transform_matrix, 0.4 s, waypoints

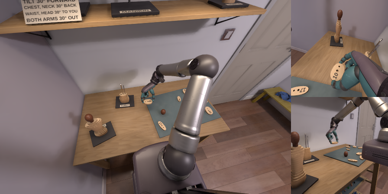R 470 22 167, -46 1 -89, 3 100 -1, 38, tips 15 11 125, 15 83 126, 7 45 63, -10 42 56, -22 42 51. Base. Camera 17 137 805, 61 -13 -79, -21 -98 0
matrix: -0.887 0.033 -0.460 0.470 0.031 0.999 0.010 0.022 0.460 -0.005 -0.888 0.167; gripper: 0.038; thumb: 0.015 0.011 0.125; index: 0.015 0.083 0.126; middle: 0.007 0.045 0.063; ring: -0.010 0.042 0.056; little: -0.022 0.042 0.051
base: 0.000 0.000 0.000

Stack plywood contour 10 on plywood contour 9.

matrix: -0.760 0.520 -0.389 0.485 0.462 0.854 0.239 0.038 0.456 0.002 -0.890 0.187; gripper: 0.023; thumb: 0.016 0.030 0.122; index: 0.016 0.066 0.124; ring: -0.010 0.043 0.056
